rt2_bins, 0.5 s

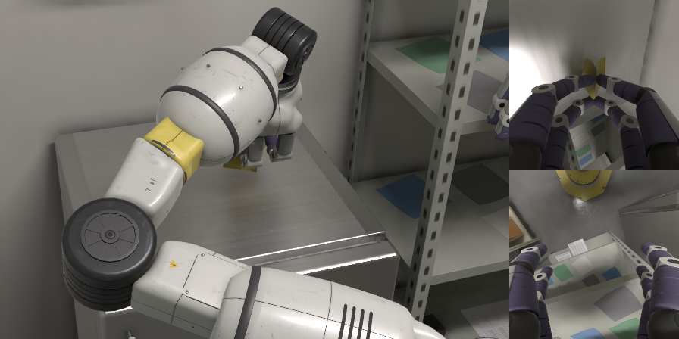R 571 0 1031, 0 0 -100, 17 99 0, 202, tips 29 -117 235, 29 116 235, -29 116 235, -29 -116 235. L 712 547 927, 47 2 -88, 88 8 47, 2, tips 30 16 230, 29 -12 228, -29 -9 236, -29 10 236. Camera -634 766 1768, 82 -13 -55, -14 -99 3

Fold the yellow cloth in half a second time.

0 128 128 128 128 128 128 0 128 128 128 128 128 128 128 128 128 128 128 128 138 128 121 137 87 130 255 128 128 128 128 128 128 128 128 128 128 128 128
